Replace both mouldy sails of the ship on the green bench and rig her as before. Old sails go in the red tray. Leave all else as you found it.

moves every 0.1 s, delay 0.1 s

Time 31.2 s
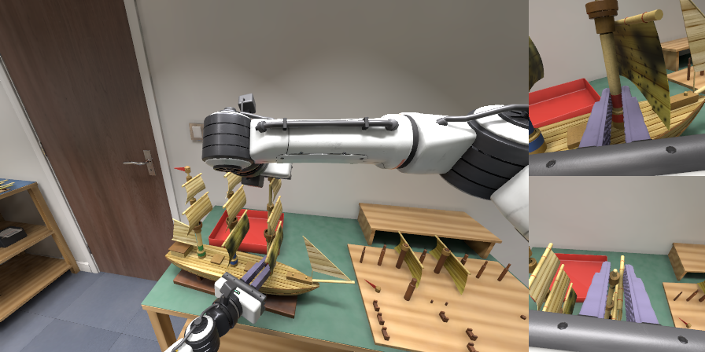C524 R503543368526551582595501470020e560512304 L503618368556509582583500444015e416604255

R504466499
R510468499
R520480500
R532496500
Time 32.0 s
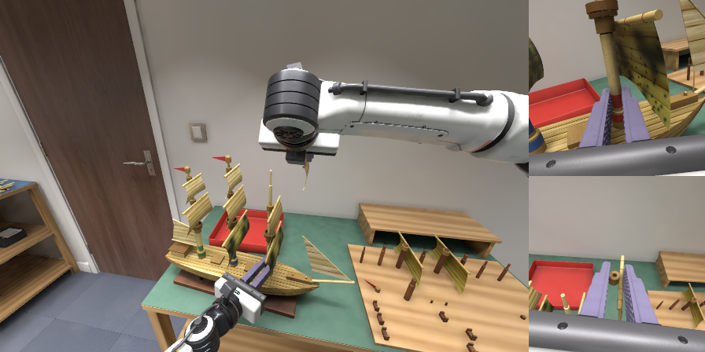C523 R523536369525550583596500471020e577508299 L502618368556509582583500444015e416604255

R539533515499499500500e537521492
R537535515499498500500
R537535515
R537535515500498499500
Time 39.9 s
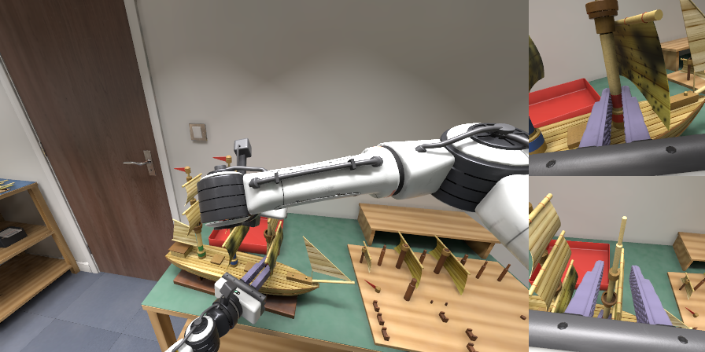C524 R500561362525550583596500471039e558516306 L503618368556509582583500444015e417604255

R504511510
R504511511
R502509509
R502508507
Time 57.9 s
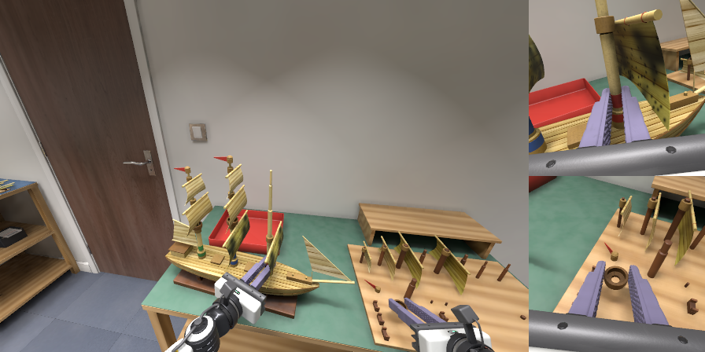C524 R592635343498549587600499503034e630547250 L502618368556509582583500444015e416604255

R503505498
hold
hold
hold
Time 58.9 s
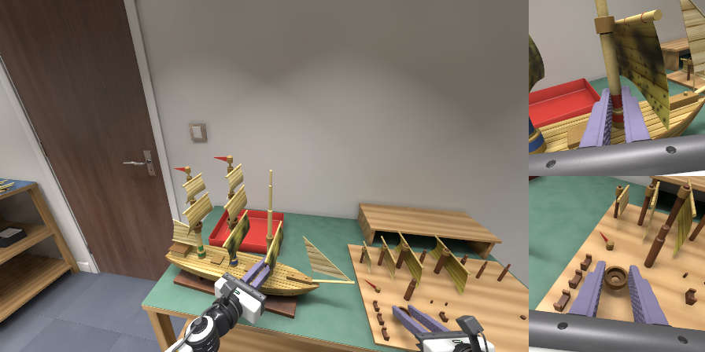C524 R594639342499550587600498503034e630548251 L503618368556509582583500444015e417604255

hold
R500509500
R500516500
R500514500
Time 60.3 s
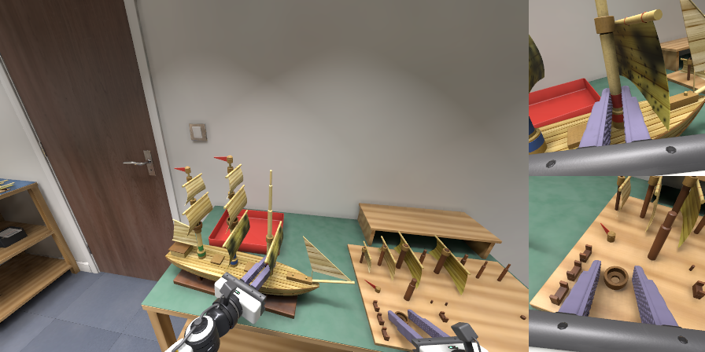C524 R594645342499550587600498503047e629551255 L502618368556509582583500444015e417604255

R500485485
R499478479
R495474478
R484475482500501501500
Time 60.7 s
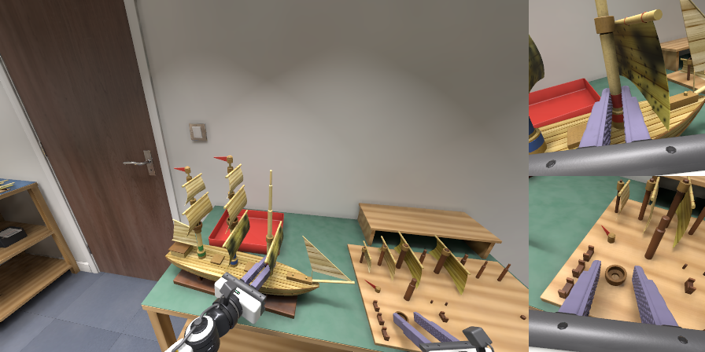C523 R594638335499550587600498502047e631545245 L502618368556509582583500444015e417604255

R471477490500502501500
R461482499499502501500
R454487505498502501500
R451489508497502501500e489514539
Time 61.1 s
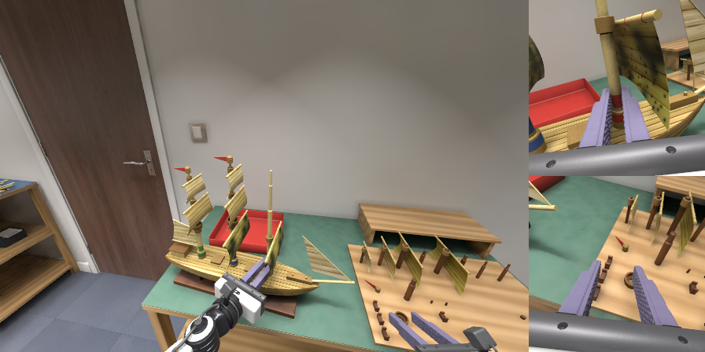C523 R582629332500551586600500500047e631545246 L503618368556509582583500444015e417604255

R451489508496501502500e483513543
R452486509496501503500e481510542
R453483509495501503500e479506541
R455480509495500504500e478501537
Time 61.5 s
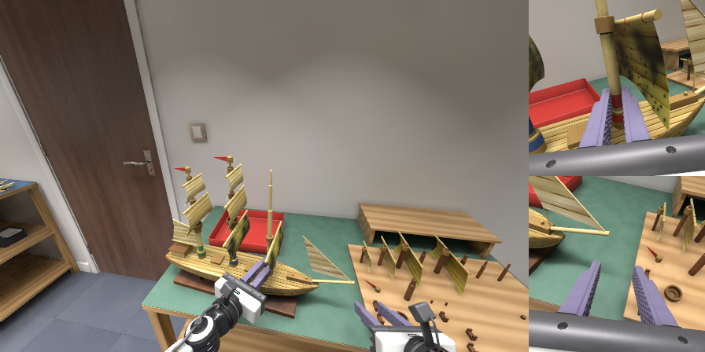C524 R561624336501555583600503497047e625551264 L503618368556509582583500444015e417604255

R457476509495500504500
R459472509495501504500
R462468508496501503500
R465466508497502502500
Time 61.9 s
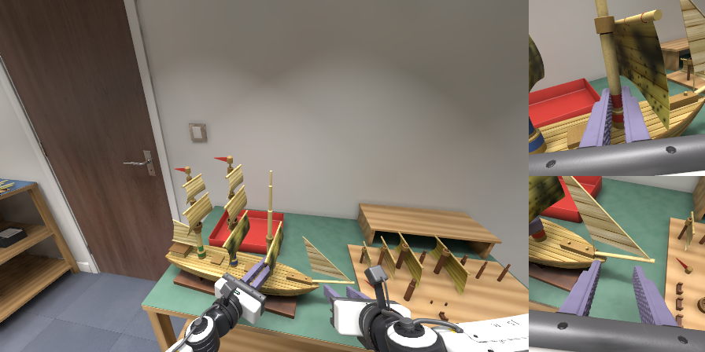C524 R541613340498561579600508496047e614550281 L502618368556509582583500444015e417605255

R467464508499504501500
R467463509501506500500
R467464511503507498500e452485533
R466468515505509496500
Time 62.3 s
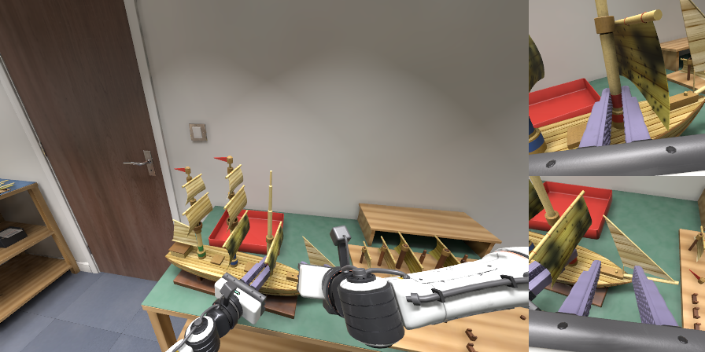C524 R526597344502563578599510490047e600546295 L503618368556509582583500444015e417605255

R464474519507511494500
R463484522507510494500
R464494526507508495500
R470502526505505496500
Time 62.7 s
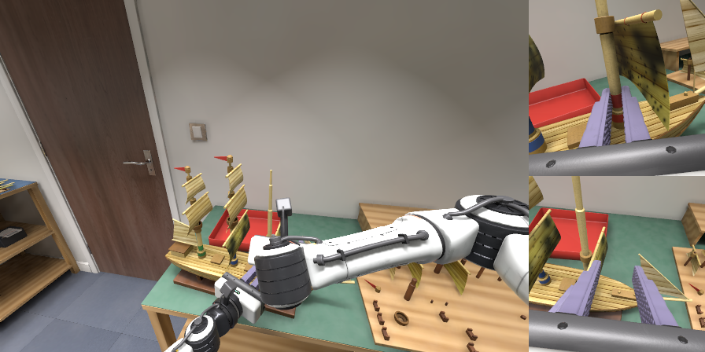C524 R511585352519555581597503476047e572541307 L503618368556509582583500444015e417604255

R479507522503502498500
R488506515
R495504507
hold
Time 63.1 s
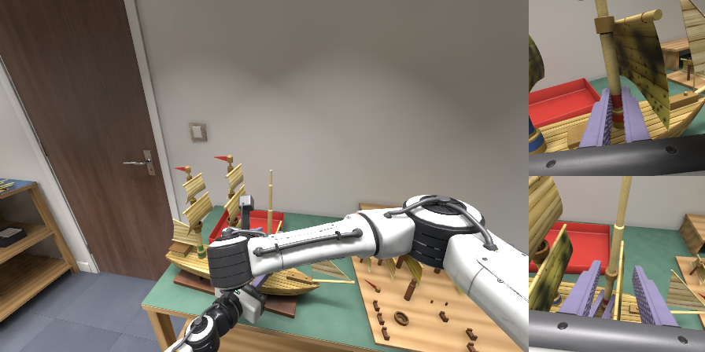C524 R501587362525551582595500470047e558542309 L503618368556509582583500444015e416604255

hold
R501500500500500500500
R501503503500501500500
R502508507500502500500
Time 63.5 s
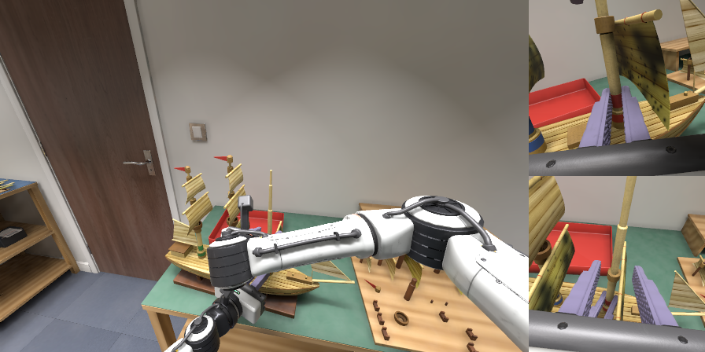C524 R501587362525550583596501471047e558543309 L503618368556509582583500444015e416604255

R503511509
R503510509
R503508508
R502507507
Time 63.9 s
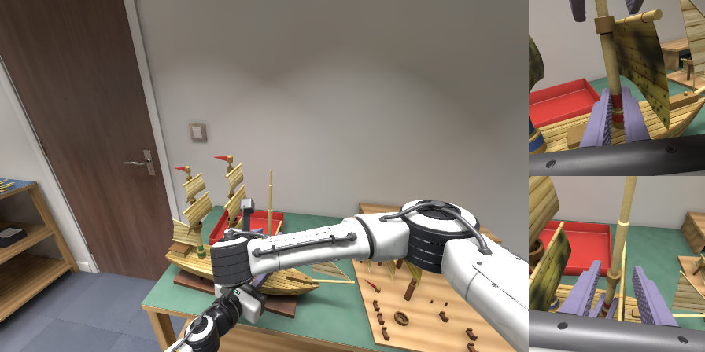C524 R502591366527550582595500469047e558545309 L503618368556509582583500444015e416604255

R502506505
hold
hold
hold
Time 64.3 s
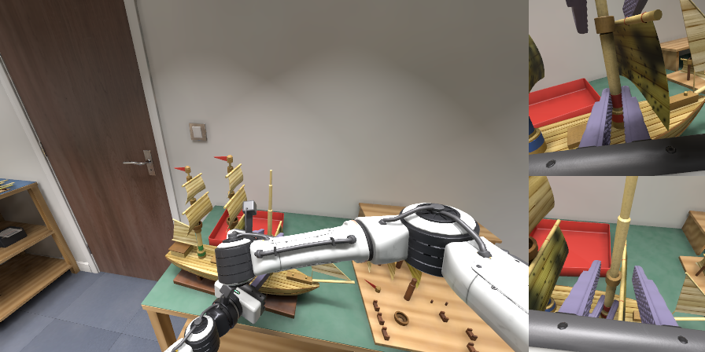C524 R503593368526550582595500469047e558546309 L502618368556509582583500444015e416604255

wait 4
R499500500500500500460
R499500500500500500460
R500500500500500500460
hold
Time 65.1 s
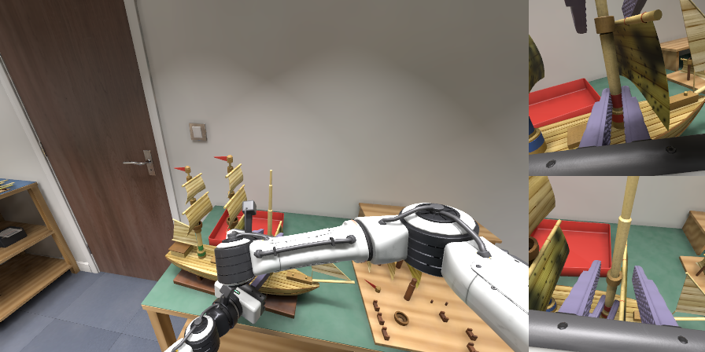C524 R502593368526550582595500469045e558546309 L503618368556509582583500444015e416604255

R500500500500500500465
hold
R500493500
R500481500
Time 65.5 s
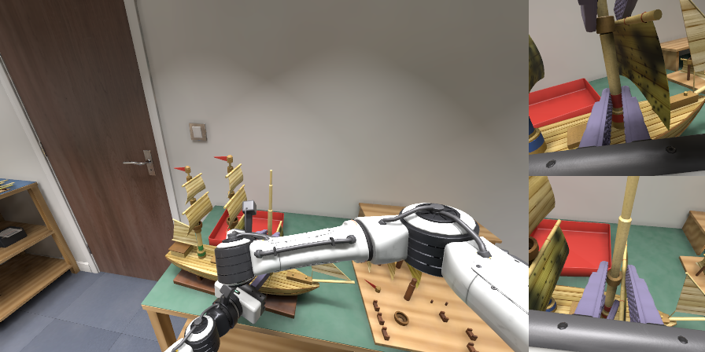C524 R502592368526550582595500469026e558545309 L503618368556509582583500444015e416604255

R501470500
R501463500
R500459500
R500459500
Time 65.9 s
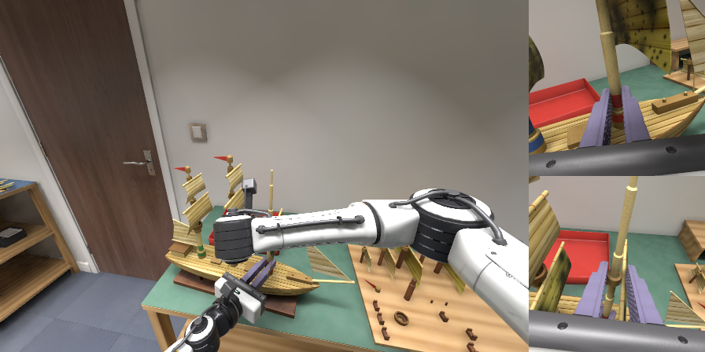C524 R502577368526551582595501469026e560537309 L503618368556509582583500444015e416604255

R500459500e500475498
R500459500
R500459500
R501459500
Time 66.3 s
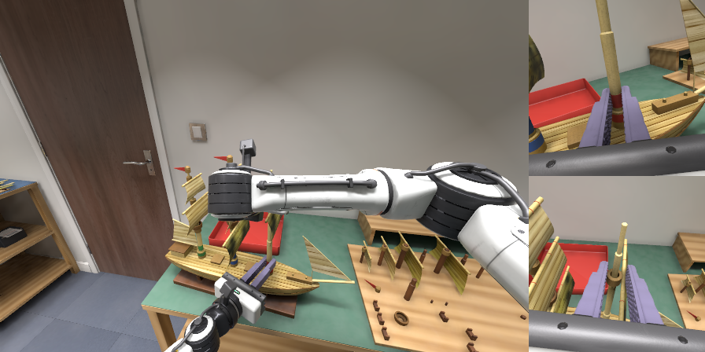C524 R503561368526551582595501469026e560529308 L503618368556508582583500444015e416604255

R500459500e499468493
R500459500e499459489
R500462500e499466489
R501468500e499479492
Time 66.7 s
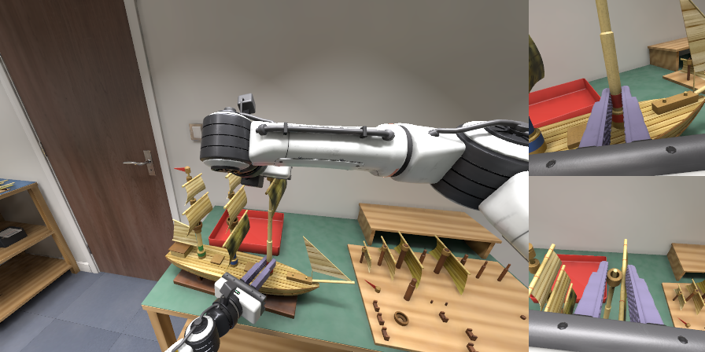C524 R503542368527550582595500469026e560516305 L503618368556508582583500444015e417604255

R500478501
hold
R500498500
hold
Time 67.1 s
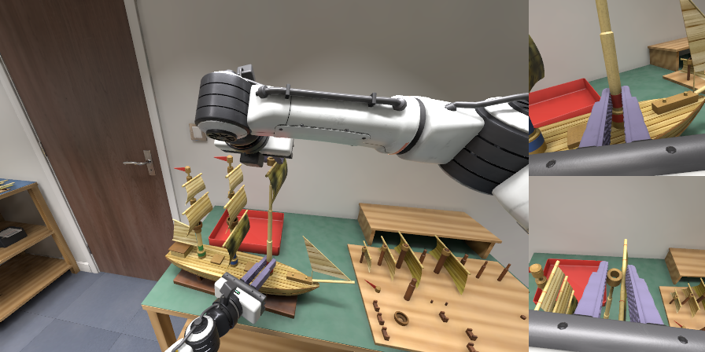C524 R503535368526551582595500469026e559510303 L503618368556509582583500444015e416604255

hold
hold
R503490501 L500500500500500500515
R508481501500500501500
R517485500500498503500
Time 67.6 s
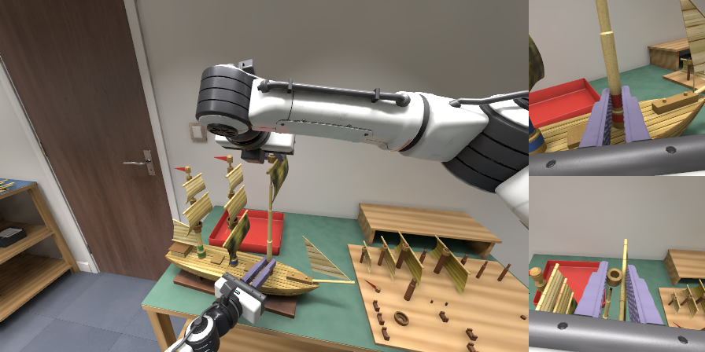C524 R505530368526551582595501469026e560508302 L503618368556509582583500444015e417604255

R527496501500497504500 L499500499
R536511506501496505500 L496500493
R539524511501494506500 L491499486
R537531516501493508500 L489498481
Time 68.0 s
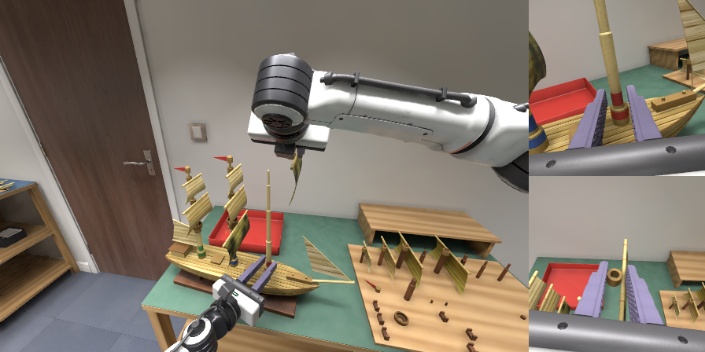C524 R517533370518551584596508475026e574511301 L501618366556509583583500444030e415604254

R533533520502492509500 L487497479
R530535522504492510500 L481498476
R528536522505492510500e545531477 L474498472e471497475
R527536521505492510500 L466498471
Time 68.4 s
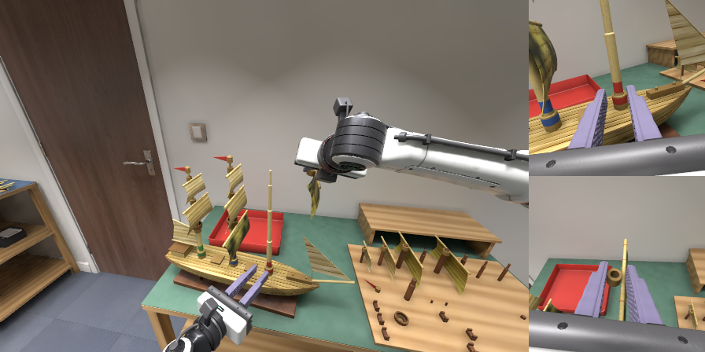C524 R533550380498547588596524489026e603528292 L491617354556509583583500444030e401604245

R527536520506493510500 L460499473
R526538520506493510500 L456500479
R525539519506493510500 L453499485
R523541517505493510500 L452497493
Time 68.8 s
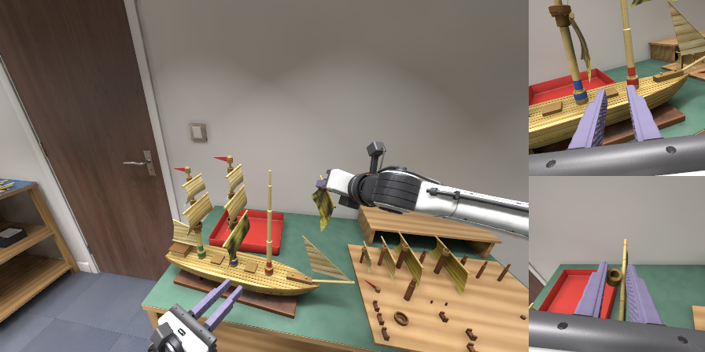C523 R544565388484539591593537500026e613538283 L475617345556509582583500444030e392602233

R522542516503493510500 L455495500
R521544516501492509500 L464496503
R520545515498492507500 L474497504
R518547513495491506500 L487498502
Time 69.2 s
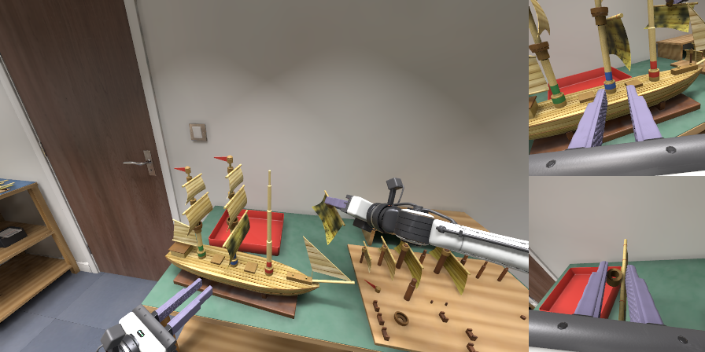C524 R555587395467533588585551513026e619549275 L456615345556509582583500444030e384598223

R517547513493490505500 L496499501
R518546513493491503500
R518542512494493501500
R515533510496496500500
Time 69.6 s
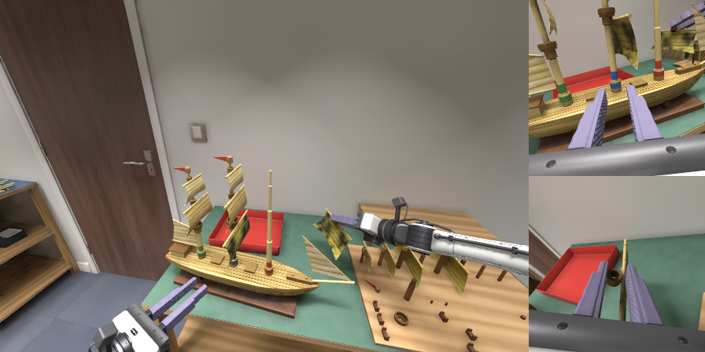C524 R562605400454538580580557518026e615547280 L455615345556509582583500444030e384598223

R511524507498498500500
R506514503
hold
hold
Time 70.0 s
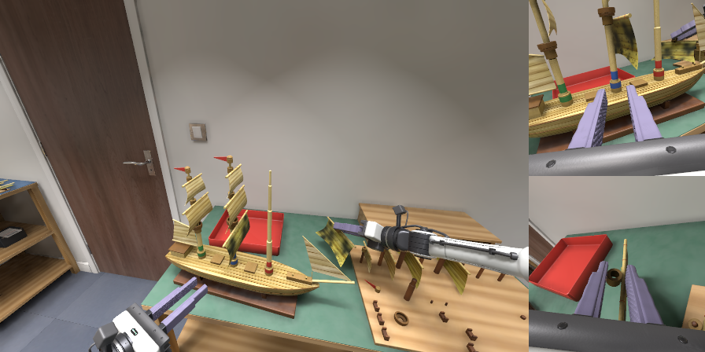C524 R567614403452540578579558519026e610549286 L455615345556509582583500444030e384598223

hold
hold
hold
B501500501
B505500509
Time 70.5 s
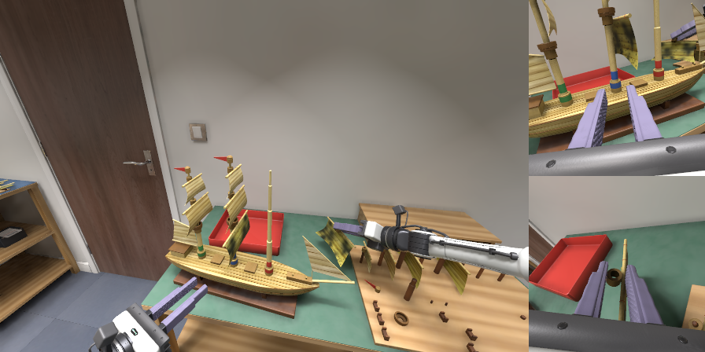C524 R566614403452541578580558519026e610549286 L455615345556509582583500444030e384598223

B512500525
R498501502 L499501501 B520501541
L498501501 B527501554
R498500501 B531502561
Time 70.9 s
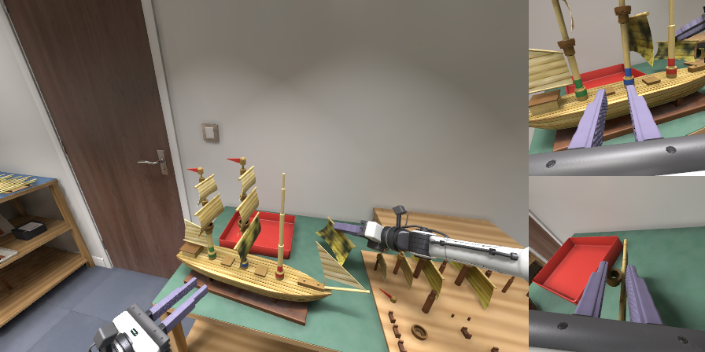C523 R566614403452540578579558519026e609550286 L455615346556508583583500444030e384598223

R499500501 L499500500 B532502564
B531502562
L500500500500499500500 B527501554
B521501541
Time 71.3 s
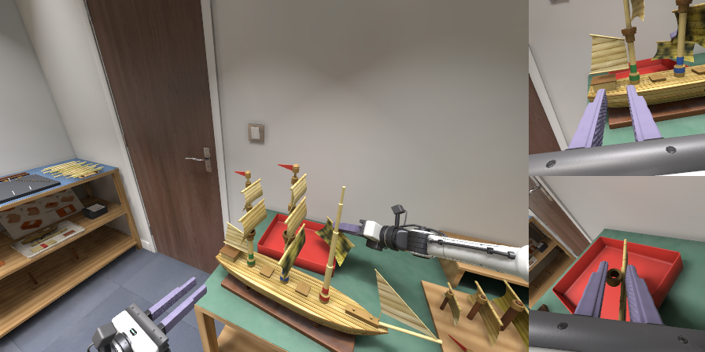C524 R566614403452541578579558519026e609549286 L454615345556509582583500444030e384598223

R502499498 L502499499500500500500 B513501526
hold
R503499498 L501499499
hold
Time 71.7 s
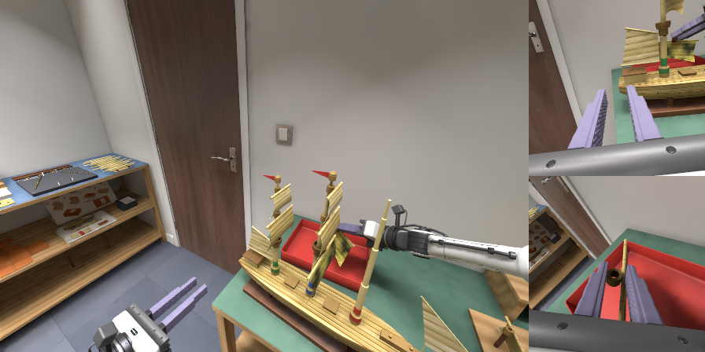C524 R566614403452541578580557519026e610549286 L455615345556509583583500444030e384597223

R500500500
hold
hold
hold
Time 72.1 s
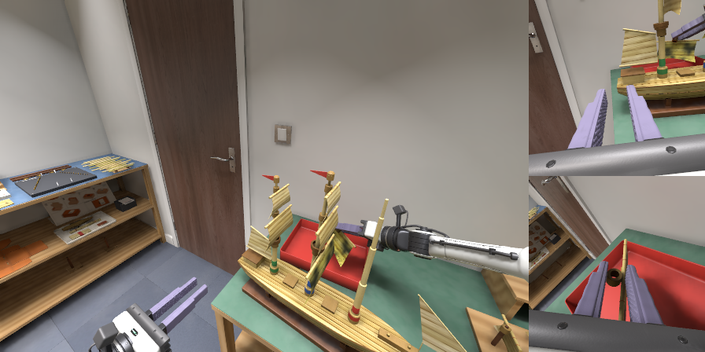C524 R566614403452541578580558519026e610549286 L455615345555509583583500444030e384598223

R501512500
R502524500
R502529500
R502527500
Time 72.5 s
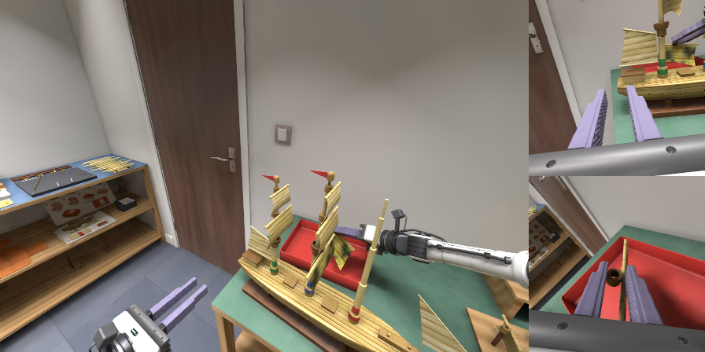C524 R567621403452541578579558519026e607556287 L455615345555509583583500444030e384598223

R501520500
R501513500
R501506500
hold
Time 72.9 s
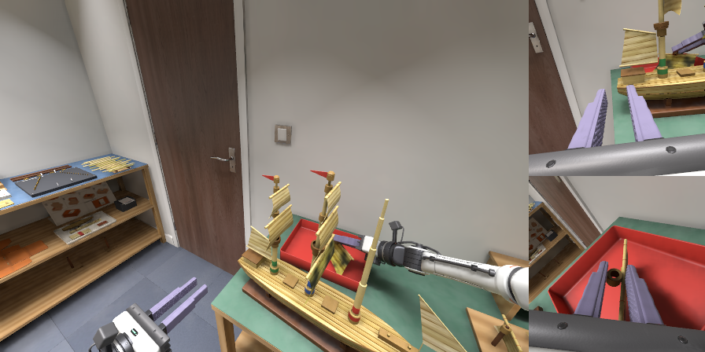C524 R567629403452540578579558519026e605560288 L455615345555509583583500444030e384598223

hold
hold
R500500500500500500540
R500500500500500500540
R500500500500500500540
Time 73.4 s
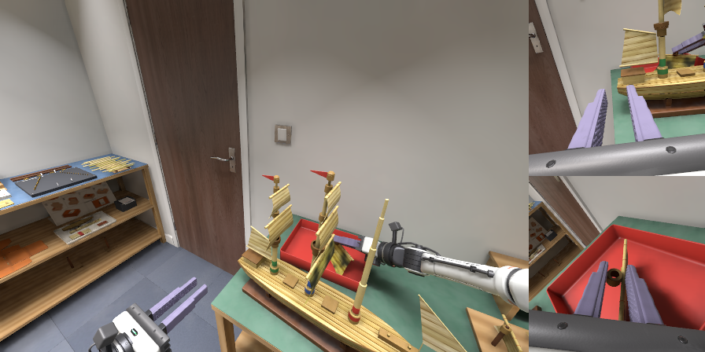C524 R567629403452541578580558519028e605560288 L455615345555509583583500444030e384598223

R500500500500500500540
hold
hold
R503495501
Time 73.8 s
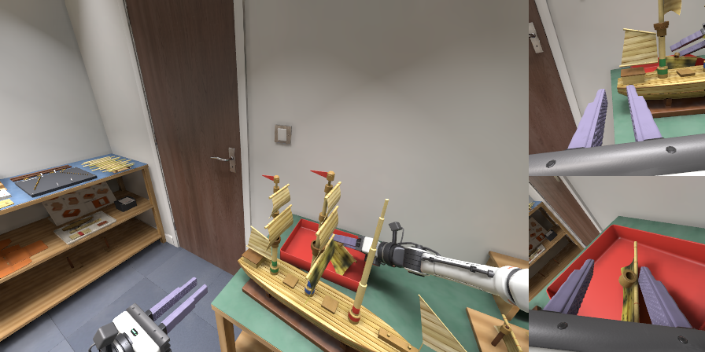C524 R567629403452541578580558519067e605560288 L455615345555509583583500444030e384598223

R509487503
R508480502
R501476500
R494475499
